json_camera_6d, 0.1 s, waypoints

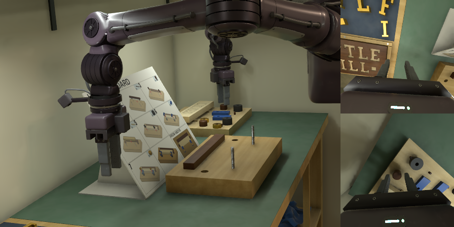R 203 -49 2161, 6 97 22, 35 19 -92, 40. L -124 111 1195, 7 97 22, 30 -23 93, 42. Base. Camera 514, -6 -97 -22
{"right": {"position": [0.203, -0.049, 2.161], "rotation": [0.935, -0.135, 0.328, 0.349, 0.186, -0.919], "gripper": 0.040}, "left": {"position": [-0.124, 0.111, 1.195], "rotation": [-0.951, -0.005, 0.308, 0.301, -0.231, 0.925], "gripper": 0.042}, "base": [0.000, 0.000, 0.000]}

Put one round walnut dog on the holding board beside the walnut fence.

{"right": {"position": [0.204, -0.033, 2.166], "rotation": [0.934, -0.135, 0.332, 0.353, 0.188, -0.917], "gripper": 0.000}, "left": {"position": [-0.124, 0.111, 1.195], "rotation": [-0.951, -0.006, 0.308, 0.301, -0.233, 0.925], "gripper": 0.042}, "base": [0.000, 0.000, 0.000]}
